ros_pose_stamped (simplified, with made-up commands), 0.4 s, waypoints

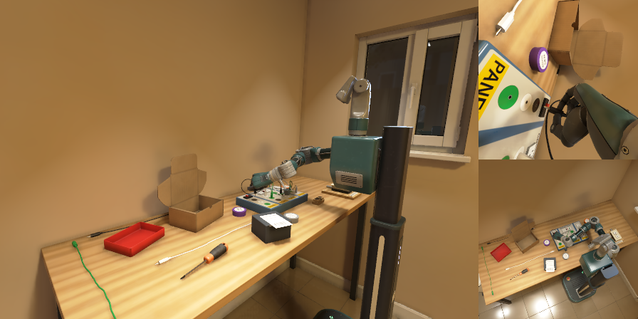R 491 145 96, 71 -34 -62, 43 90 0, 1, tips 19 36 106, 18 58 107, 6 45 62, -10 43 55, -22 42 50. Base. Camera -283 1063 453, 69 -71 -16, -72 -70 2
pose: {position: {x: 0.4909, y: 0.1448, z: 0.0955}, orientation: {x: 0.201, y: 0.876, z: -0.096, w: 0.427}}
gripper: {position: 0.0008}
thumb: {thumb_x: 0.0187, thumb_y: 0.0356, thumb_z: 0.1061}
index: {index_x: 0.0184, index_y: 0.0577, index_z: 0.1073}
middle: {middle_x: 0.0064, middle_y: 0.0452, middle_z: 0.0624}
ring: {ring_x: -0.0102, ring_y: 0.0430, ring_z: 0.0552}
little: {little_x: -0.0221, little_y: 0.0420, little_z: 0.0504}
base: {forward: 0.0000, left: 0.0000, turn_left: 0.000}

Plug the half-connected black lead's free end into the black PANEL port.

pose: {position: {x: 0.4883, y: 0.1434, z: 0.0950}, orientation: {x: 0.311, y: 0.843, z: -0.150, w: 0.413}}
gripper: {position: 0.0000}
thumb: {thumb_x: 0.0197, thumb_y: 0.0436, thumb_z: 0.1020}
index: {index_x: 0.0194, index_y: 0.0504, index_z: 0.1041}
middle: {middle_x: 0.0064, middle_y: 0.0452, middle_z: 0.0623}
ring: {ring_x: -0.0107, ring_y: 0.0427, ring_z: 0.0556}
little: {little_x: -0.0217, little_y: 0.0421, little_z: 0.0505}
